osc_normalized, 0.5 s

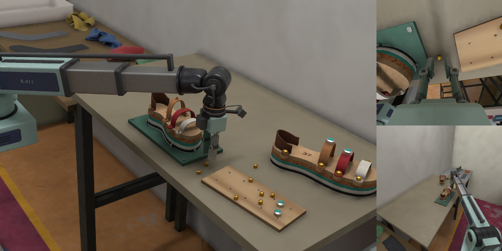R 489 -610 48, 0 0 -100, -18 -98 0, 25. Base. Camera -331 -1505 795, 56 68 -48, 80 -60 7

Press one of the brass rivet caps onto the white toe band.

[0.000, -0.001, -0.054, 0.000, 0.000, 0.000, 0.49, 0.000, 0.000, 0.000]
